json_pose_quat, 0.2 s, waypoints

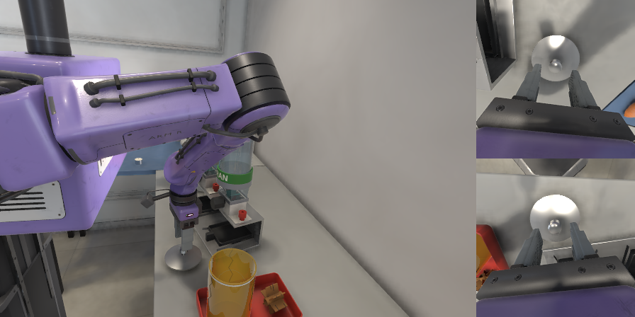R 273 57 69, 0 0 -100, -28 96 0, 48. L 372 482 78, 0 0 -100, -28 96 0, 48. Base. Camera 253 -525 538, 24 90 -36, 97 -22 8
{"right": {"position": [0.273, 0.057, 0.069], "rotation": [0.002, -0.141, 0.990, 0.000], "gripper": 0.048}, "left": {"position": [0.372, 0.482, 0.078], "rotation": [0.000, -0.139, 0.990, -0.001], "gripper": 0.048}, "base": [0.000, 0.000, 0.000]}

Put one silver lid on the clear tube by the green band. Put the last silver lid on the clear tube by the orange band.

{"right": {"position": [0.273, 0.057, 0.068], "rotation": [0.001, -0.141, 0.990, 0.000]}, "left": {"position": [0.372, 0.481, 0.070], "rotation": [0.000, -0.141, 0.990, -0.002]}, "base": [0.000, 0.000, -0.001]}
